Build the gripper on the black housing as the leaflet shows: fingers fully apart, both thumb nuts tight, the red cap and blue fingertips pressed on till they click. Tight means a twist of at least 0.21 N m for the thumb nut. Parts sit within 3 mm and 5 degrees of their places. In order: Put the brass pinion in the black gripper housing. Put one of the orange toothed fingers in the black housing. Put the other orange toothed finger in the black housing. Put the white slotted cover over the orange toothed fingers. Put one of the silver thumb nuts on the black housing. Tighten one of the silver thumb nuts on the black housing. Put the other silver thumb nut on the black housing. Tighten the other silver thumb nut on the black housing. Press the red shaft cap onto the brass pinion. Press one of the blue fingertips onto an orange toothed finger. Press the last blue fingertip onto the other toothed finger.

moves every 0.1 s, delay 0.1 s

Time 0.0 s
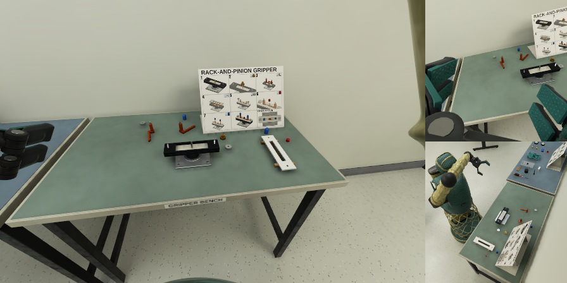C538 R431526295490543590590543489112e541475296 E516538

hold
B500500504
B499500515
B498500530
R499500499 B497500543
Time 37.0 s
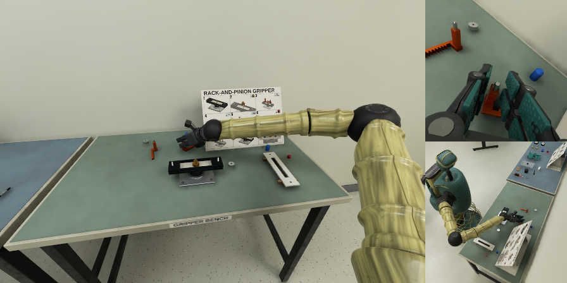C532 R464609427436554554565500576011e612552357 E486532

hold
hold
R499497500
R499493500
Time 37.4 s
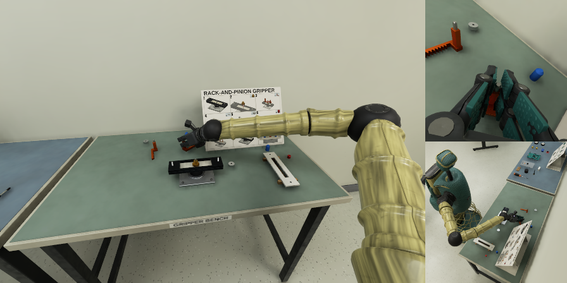C532 R464609427436554554565500576011e612552357 E486532

R500488499
R500485499
R500487500
R499492500
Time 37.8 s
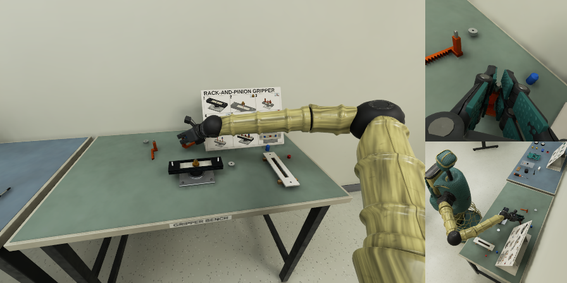C532 R464603427436554554565500576011e612549356 E486532

hold
hold
hold
R500496496500501500500
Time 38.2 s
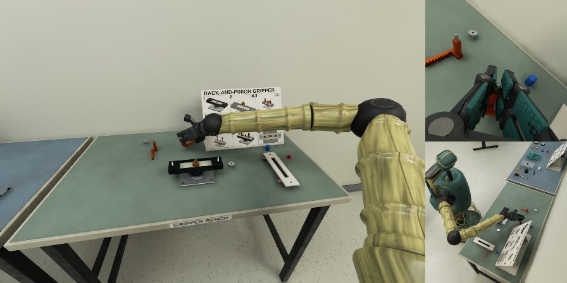C532 R464602427436554554565500576011e612548356 E486532

R501493490500504500500
R502489480500508499500
R503486471500512499500
R504483464501516500500e500496499
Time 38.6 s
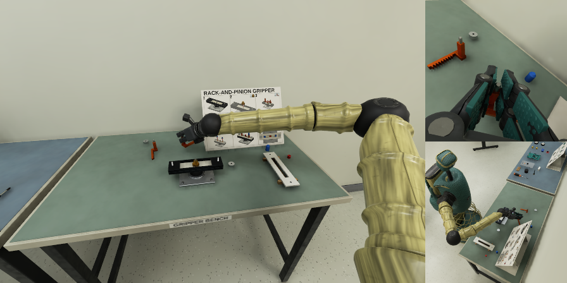C532 R465598419443555561573500568011e613547355 E486532

R505482460501518500500e494493501
R505482458500518499500e487486502
R505482458500519499500
R505481457500519499500
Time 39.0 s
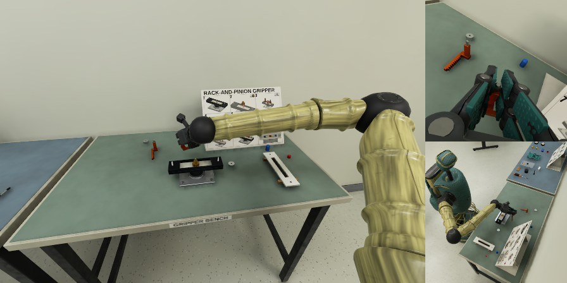C532 R468590401461554575589500546011e609541355 E486532

R505482457500519499500
R505485459500519499500
R505492462500518499500
R503507473499513500500
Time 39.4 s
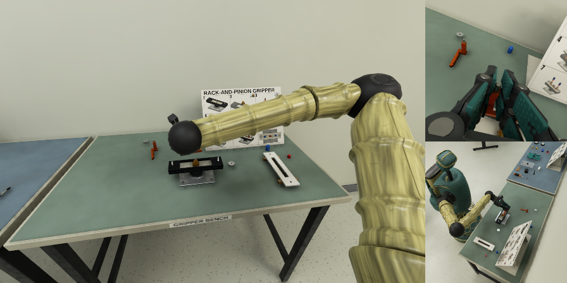C532 R470583383482554582598500521011e597530357 E486532

R501519484500507500500
R501520494500503499500
R500514498
hold
